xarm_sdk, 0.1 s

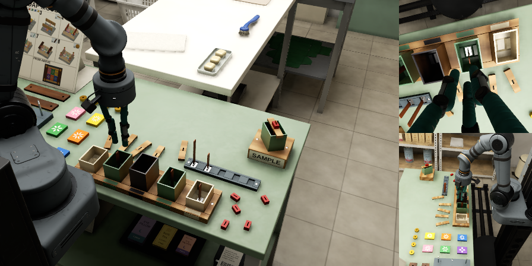R 353 -3 139, 1 0 -100, -52 85 -1, 21. Base. Camera -326 -527 847, 71 31 -63, 42 -91 3
arm.set_servo_cartesian([353.5, -2.9, 139.0, -179.7, 0.2, -148.5])
arm.set_gripper_position(140)
base.move(0.0, 0.0, 0.0)

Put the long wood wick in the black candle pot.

arm.set_servo_cartesian([382.2, -41.0, 144.3, -180.1, -0.1, -148.4])
